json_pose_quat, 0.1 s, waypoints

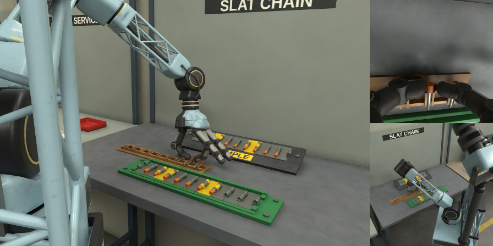R 504 -411 15, -23 -2 -97, -67 -72 17, 14, tips 0 -20 157, 30 125 157, 0 17 160, -30 125 157. Camera -375 -205 394, 95 -19 -26, -19 -98 2
{"arm": {"position": [0.504, -0.411, 0.015], "rotation": [0.050, 0.923, -0.368, -0.103], "gripper": 0.014, "thumb": [0.000, -0.020, 0.157], "index": [0.030, 0.125, 0.157], "middle": [0.000, 0.017, 0.160], "ring": [-0.030, 0.125, 0.157]}}

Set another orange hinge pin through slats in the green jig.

{"arm": {"position": [0.504, -0.410, 0.016], "rotation": [0.051, 0.924, -0.364, -0.102], "gripper": 0.005, "thumb": [0.000, -0.015, 0.157], "index": [0.030, 0.124, 0.157], "middle": [0.000, 0.012, 0.160], "ring": [-0.030, 0.124, 0.156]}}
